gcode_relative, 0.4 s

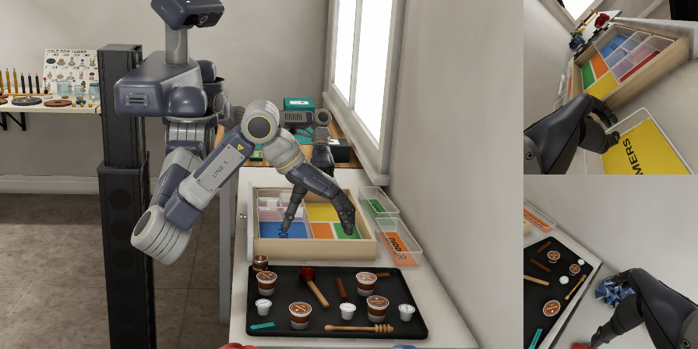R 351 -487 1069, 0 0 -100, 100 0 0, 96, tips 15 -12 123, 21 106 124, 4 106 125, -13 107 122, -28 104 102. L 462 392 826, 0 0 -100, 0 100 0, 14, tips 15 -33 124, 24 -62 125, 6 -62 125, -10 -40 66, -21 -39 59. Base. Camera 211 -1525 1531, 3 94 -33, 100 -2 2

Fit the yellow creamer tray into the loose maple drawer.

T2 G91 G1 X0.2 Y-0.3 Z-1.1 A0.0 B0.0 C0.0 S9.1
T2 M100 (thumb) -0.1 -5.1 -0.1
T2 M100 (index) -0.3 6.0 -0.2
T2 M100 (middle) 0.0 4.5 -0.2
